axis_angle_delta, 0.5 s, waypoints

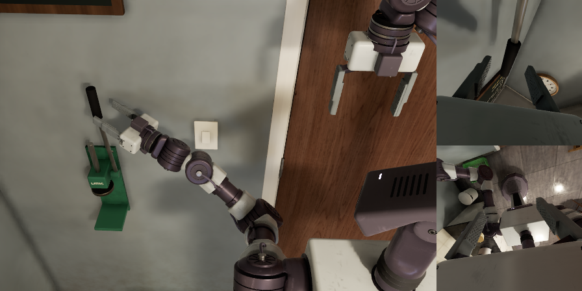R 308 30 1575, 0 0 -100, 0 -100 0, 104. L 555 619 1353, 41 87 28, -90 43 0, 68. Camera -274 280 1999, 74 2 -67, 4 -100 1

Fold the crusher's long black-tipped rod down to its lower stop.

right position: 0.0 0.0 0.0; rotation: 0.75 -0.66 0.04 0.1
left position: 2.2 4.5 1.9; rotation: -0.23 0.95 -0.23 0.2; gripper: 2.8
